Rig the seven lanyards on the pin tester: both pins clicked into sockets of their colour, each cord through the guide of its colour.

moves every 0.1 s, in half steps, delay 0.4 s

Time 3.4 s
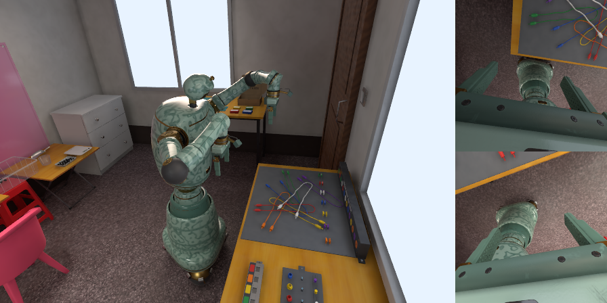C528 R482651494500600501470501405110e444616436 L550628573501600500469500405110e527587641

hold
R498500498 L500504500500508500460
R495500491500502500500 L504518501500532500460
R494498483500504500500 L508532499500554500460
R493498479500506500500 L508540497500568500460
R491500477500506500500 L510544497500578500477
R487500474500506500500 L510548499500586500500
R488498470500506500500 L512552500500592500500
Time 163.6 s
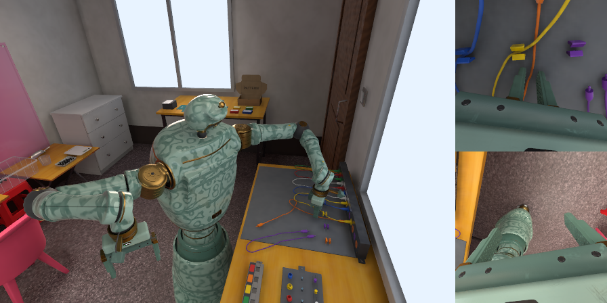C528 R424651370501600501410501457110e358612394 L590712476500600500449500414020e581632544

hold
hold
hold
hold
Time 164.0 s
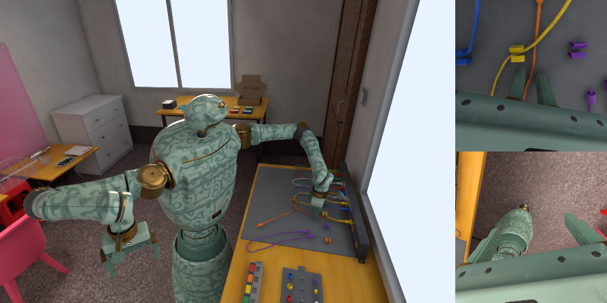C528 R424651370501600501410501457110e358612394 L590713476500600500449500414020e581632543

L483496504500496500500
L467492506500494500500
L457490504498494500500
L449490503500494502500
L445492503500494502500
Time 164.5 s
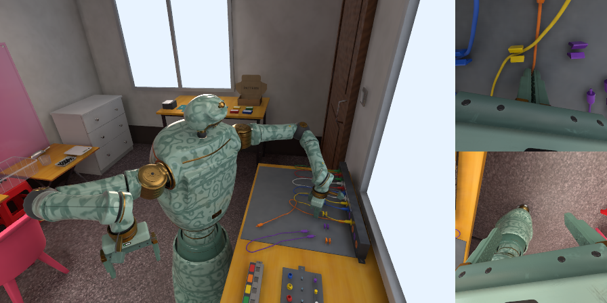C528 R424651370501600501410501457110e358612394 L590713475500600500449500414003e581632543

L443494502502496502500
L439494504501496504500
L437494504501496506500
L443490504501500508500
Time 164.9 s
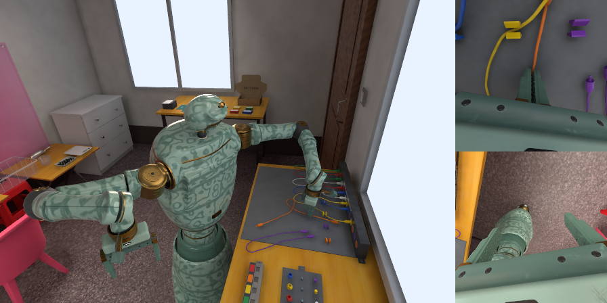C528 R424651370501600501410501457110e358612394 L581712476500600500453500412003e580632545

L451478504503508510500
L461446503502530516500
L467414502499554524500
L473402502494572527500
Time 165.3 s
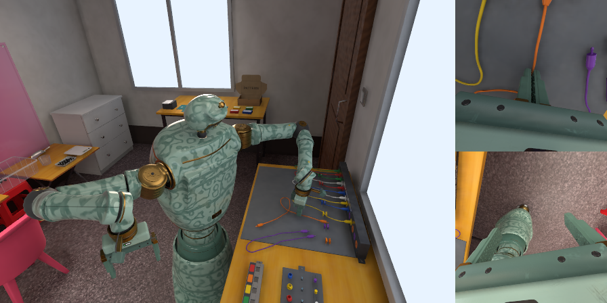C528 R424651370501600501410501457110e358612394 L568711477498600500455499410003e580631545

L475410503490582527500
L479440505487586522500
L483470510484584516500e498494500
L484488514480582513500
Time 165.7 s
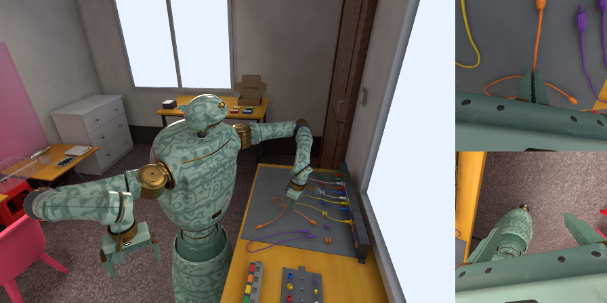C528 R425651370501600501410501457110e358612394 L560700477487599503438494422003e580628546

L488494517480576511500
L494498517485558508500
L497506520489538505500
L501526526494522501500
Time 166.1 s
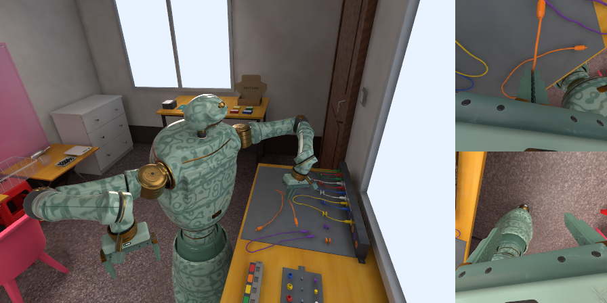C528 R424651370501600501410501457110e358612394 L555686479474596506407477473003e580625547

L505548535494514497500
L507562537497508494500
L507568535497504492500
L506566529497502492500
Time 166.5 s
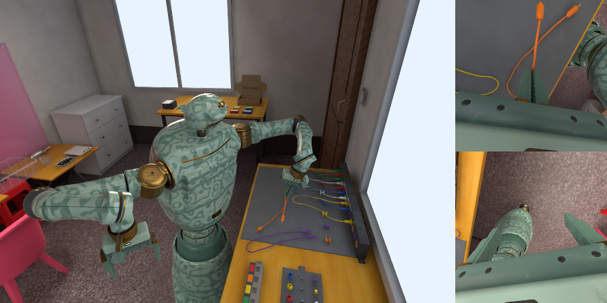C528 R425651370501600501410501457110e358611394 L553686482471595507406470519003e579626551

L505560523497500492500
L504552519497500490500
L504542515497500490500
L503524508
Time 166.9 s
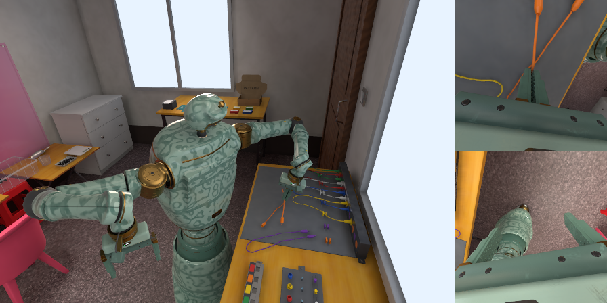C528 R424651370501600501410501457110e358611394 L554699490475597507407474527003e576631557

hold
hold
hold
hold
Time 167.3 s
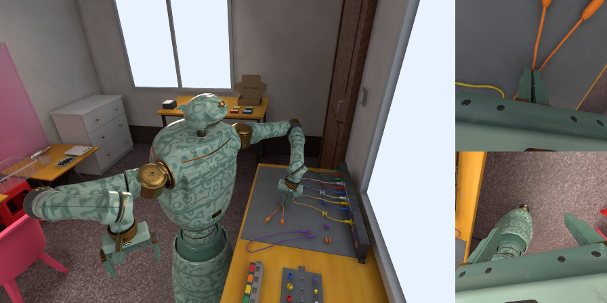C528 R424651370501600501410501457110e358611394 L555711494482598505406481527003e574634560

hold
hold
hold
hold
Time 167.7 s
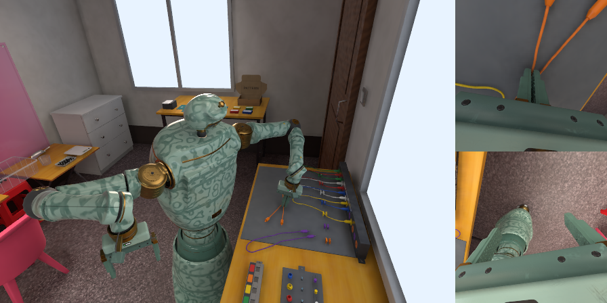C528 R424651370501600501410501457110e358611394 L556712494482598505406482527003e574635560

hold
hold
hold
hold
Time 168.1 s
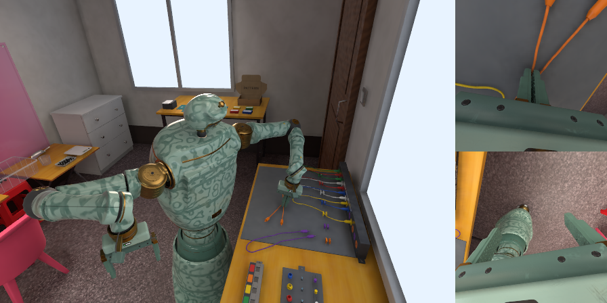C528 R424651370501600501410501457110e358611394 L556712494482598505406482527003e574635560

hold
L500500502500500500520
hold
hold
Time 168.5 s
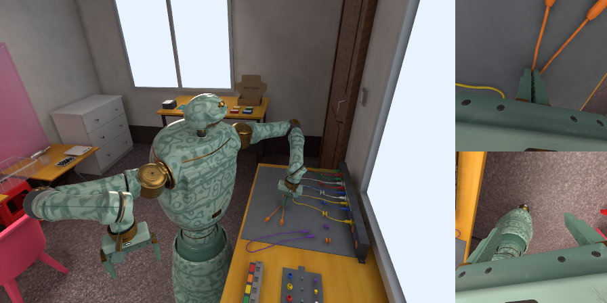C528 R424651370501600501410501457110e358611394 L556712494482598505406482527003e574635560

hold
L498496500
L498486500
L501470492500496500500
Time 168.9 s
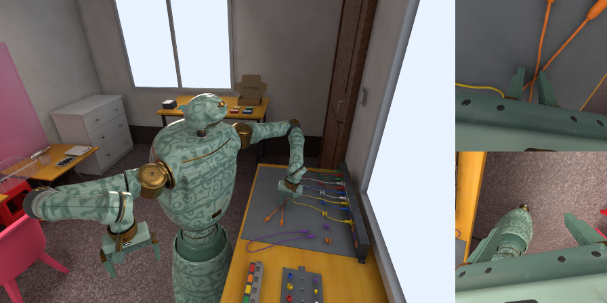C528 R424651370501600501410501457110e358611394 L556712494482598505406482527023e574635561

L508452471502484498500
L513448451505470495500
L515464446507456493500
L515484448507440491500e521488448
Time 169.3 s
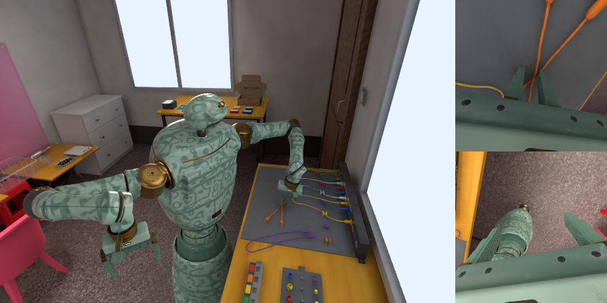C528 R424651370501600501410501457110e358611394 L555710494482598505406482527023e574634561

L515494452510424489500
L517494452510410487500
L514496453508400487500
L514496453506396487500
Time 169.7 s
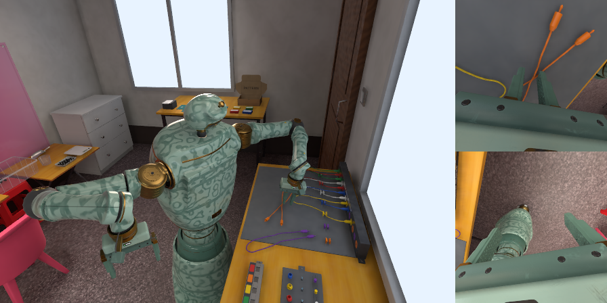C528 R424651370501600501410501457110e358611394 L558701485485599504401484506023e577632554

L515498452504400488500
L515498448501408490500
L516500444501420492500
L518504440501434492500
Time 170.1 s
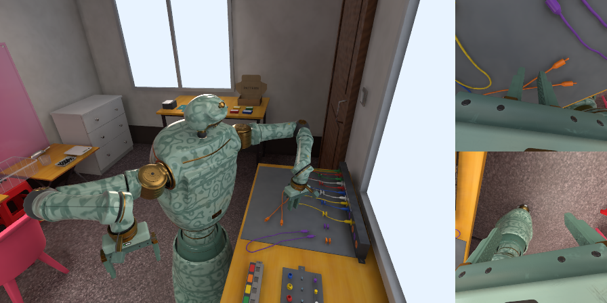C528 R424651370501600501410501457110e358612394 L561700475491600503417494445023e581630543

L519514436499450494500
L516518442499466496500
L508510467498482498500
L501502490
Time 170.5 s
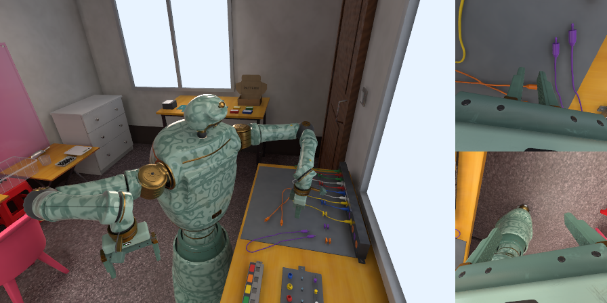C528 R424651370501600501410501457110e358612394 L564700465497600501464500407023e583628532

hold
hold
L500526502500500500500
L500550502500498500500
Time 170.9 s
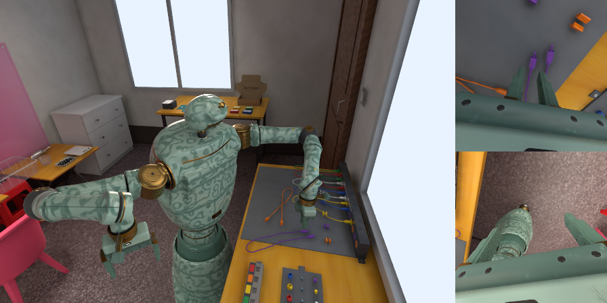C528 R425651370501600501410501457110e358612394 L568703452500600501498501400023e583628521

L498548502
L498532502
L500514500
L500504500
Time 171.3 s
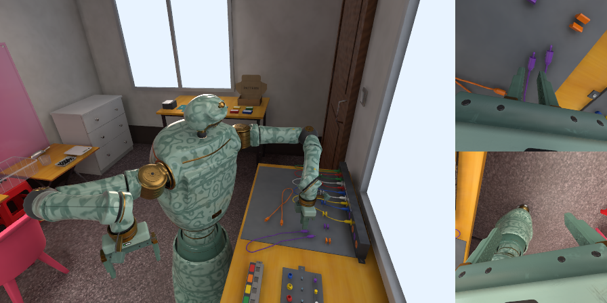C528 R424651370501600501410501457110e358612394 L568705452500600500498500400023e583629521

hold
L500500502500500500477
hold
hold
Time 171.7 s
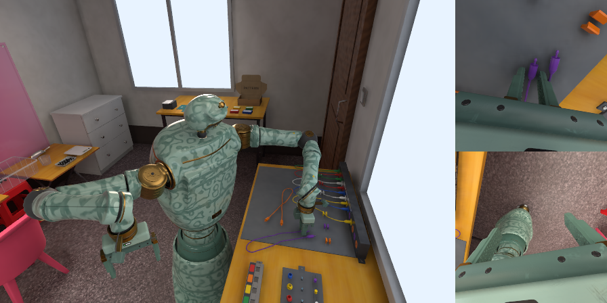C528 R424651370501600501410501457110e358612394 L568713452500600500499500400023e583634520

L500498500
hold
hold
hold
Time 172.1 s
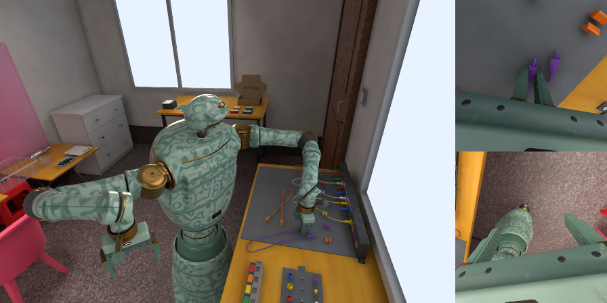C528 R424651370501600501410501457110e358612394 L568713452500600500499500400012e583634520

L498460500
L496418499500502500500
L496390501500504500500e502432516
L496378503498504500500
L494368503492504497500
L491360505485504494500
L489348507475506489500
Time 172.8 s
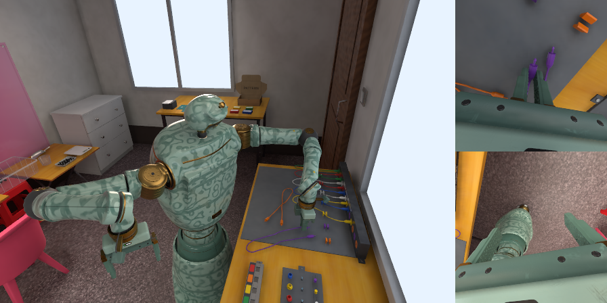C528 R425651370501600501410501457110e358612394 L568707452500600500499500400012e583629521

L485340506466508483500
L485336508460508481500
L485334508457508478500
L485336508457508478500
